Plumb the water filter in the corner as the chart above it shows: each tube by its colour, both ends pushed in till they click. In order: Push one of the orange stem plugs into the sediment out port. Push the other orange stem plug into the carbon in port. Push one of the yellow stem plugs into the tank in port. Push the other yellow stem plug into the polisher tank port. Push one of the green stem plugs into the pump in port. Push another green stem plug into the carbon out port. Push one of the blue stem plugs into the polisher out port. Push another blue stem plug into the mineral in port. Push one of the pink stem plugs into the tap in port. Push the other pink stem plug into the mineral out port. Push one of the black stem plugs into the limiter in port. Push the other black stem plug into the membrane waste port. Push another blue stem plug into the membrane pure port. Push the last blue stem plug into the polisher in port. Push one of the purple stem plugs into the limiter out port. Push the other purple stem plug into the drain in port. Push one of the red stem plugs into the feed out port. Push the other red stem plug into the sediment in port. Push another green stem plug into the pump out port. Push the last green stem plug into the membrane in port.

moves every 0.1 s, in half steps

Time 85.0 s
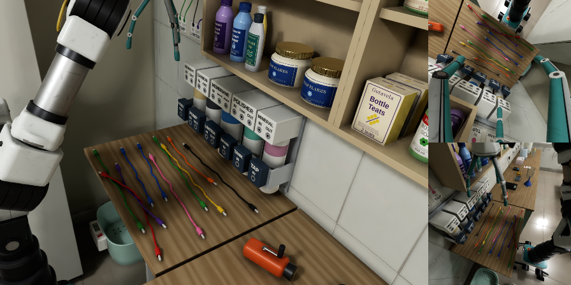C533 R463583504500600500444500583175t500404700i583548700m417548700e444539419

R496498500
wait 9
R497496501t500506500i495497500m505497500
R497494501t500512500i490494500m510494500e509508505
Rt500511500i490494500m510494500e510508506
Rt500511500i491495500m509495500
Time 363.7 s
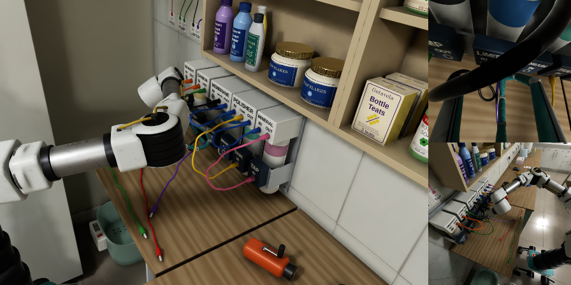C533 R501670506558578525526511404008t500487697i507506698m501507694e474599402

R507498508
R512498511
R519496515
R519498515
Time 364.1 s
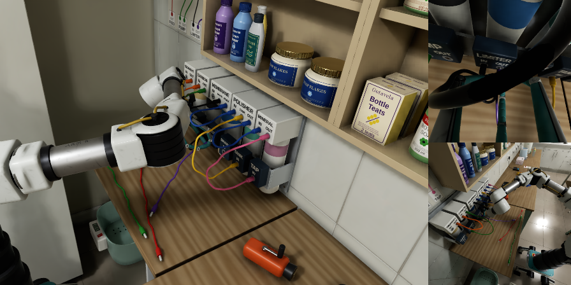C533 R502670507558578524526511404008t500487697i507507698m501508694e474599402

R525498517
R527500518
R528498516
R516500509
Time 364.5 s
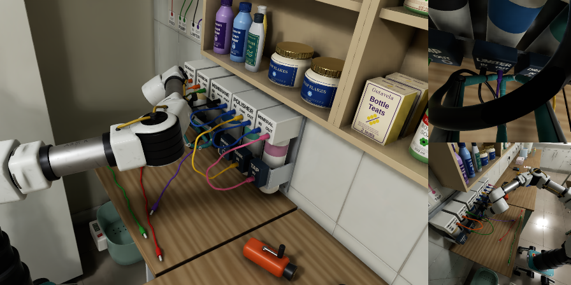C533 R503669508558578524526510404008t500489696i506508697m500509694e474600404

R508500502
R501500498
R496500495
R493500496
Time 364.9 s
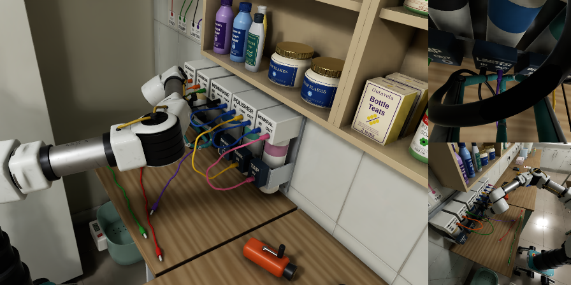C533 R503669508558578525526511404008t500488696i506508698m500509694e474600403

hold
hold
hold
Rt500524491i471480484m520480488
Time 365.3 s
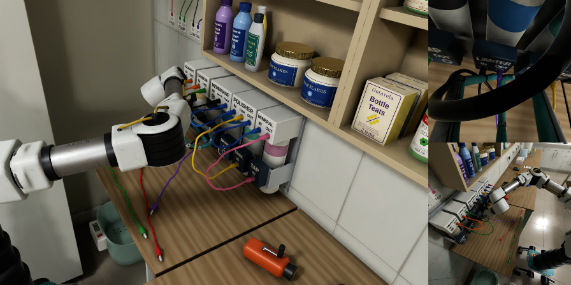C533 R503670508558577525526511404008t500488697i507507698m501508694e474600403

Rt500523492i473481485m518481490
Rt500527490i469479482m522479487
Rt500525490i471481483m520481488
Rt500523491i474483486m516483490
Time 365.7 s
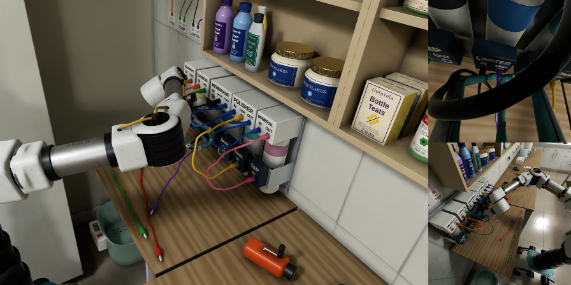C533 R503670508558577525526511404008t500486697i508506698m501507695e474600402

Rt500520493i477485488m514486492
Rt500509498i490492495m502493499
R494496499t500497501i505501500m487502504
R492496498t500493502i511504502m482505505
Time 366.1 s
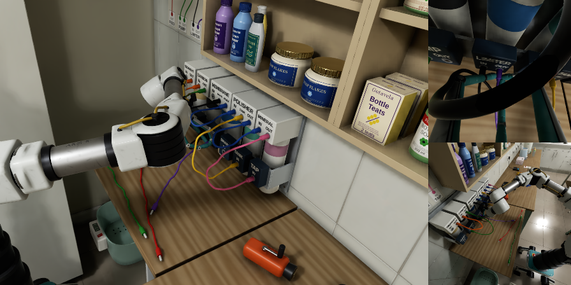C533 R503670507558577525526511404010t500485698i509507698m498508696e474599402

R483488493m484503504
R471472483t500495501m492501501
R446464469i501501500m498499500
R421466450
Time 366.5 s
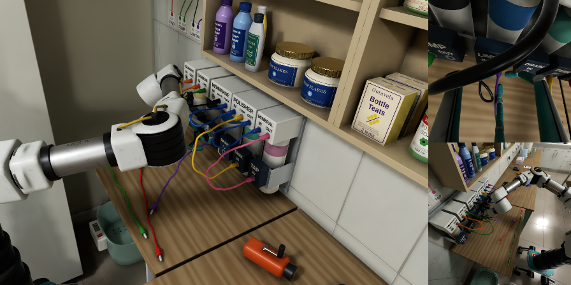C533 R499667505558577525526511404030t500478700i518510700m482511699e474598401

R399474435
R386480425t500501500e498472464
R391484425501506503500
R407488433506514510500t500501500
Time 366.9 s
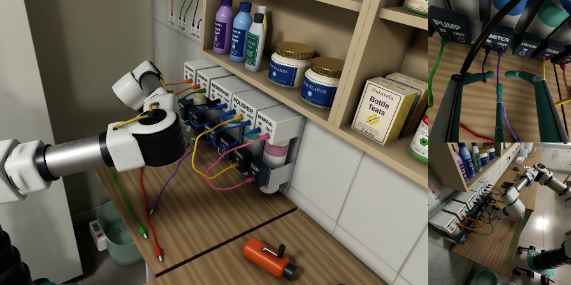C533 R483663495558577525526512404029t500479700i518510700m482510699e474593395

R431492444510524515500
R453498454513532521500
R468500463517536523500
R476502470517538526500
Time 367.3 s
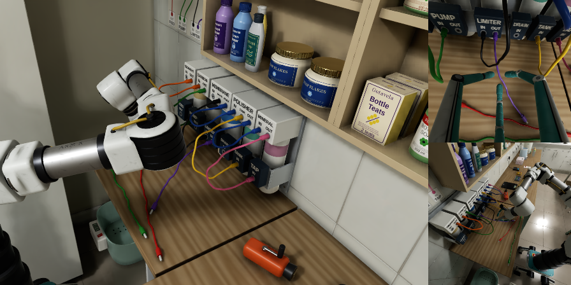C533 R474663486554581523510520403029t500479700i518510700m482510699e474594392

R480502470517540526500
R484502472516540525500
R485504473515542522500
R487504474515542522500
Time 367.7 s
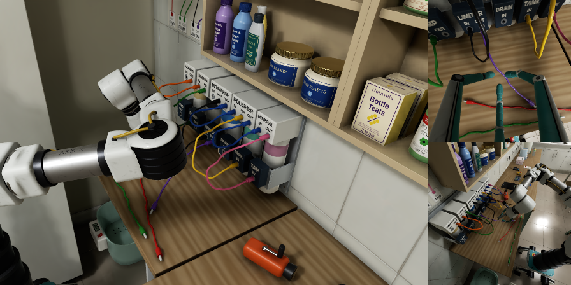C533 R471664482548586519486529405029t500479700i518510700m482510699e475596388

R490504473515544522500
R491504472515544522500
R493506473513544521500e504516472
R495508472510544522500e504510470
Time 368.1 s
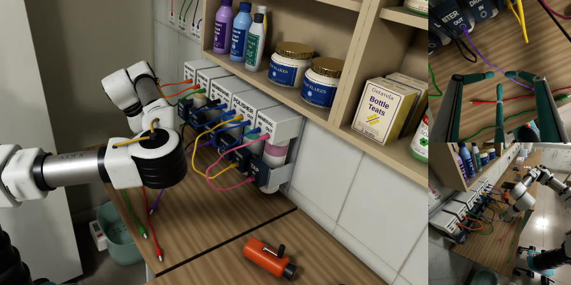C533 R469665477541590516460533414029t500479700i518510700m482510699e476599385

R495508472510544522500e502512473
R494506474509544521500
R494506478509536517500
R496502486506524510500
